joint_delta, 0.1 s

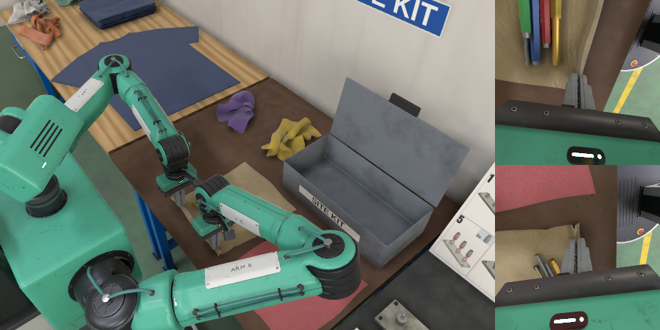R joints 104 34 -109 132 -85 73 6, 372 -99 28, -8 0 -100, -100 2 8, 2. L joints 94 35 -99 132 91 -82 6, 378 93 28, -6 -1 -100, -100 1 6, 2. Torso joints 504. Base. Camera 49 -682 1012, 43 56 -71, 78 -62 -2

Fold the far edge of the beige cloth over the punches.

R499506515465560515454498 L500502514466555490459498 B500500500
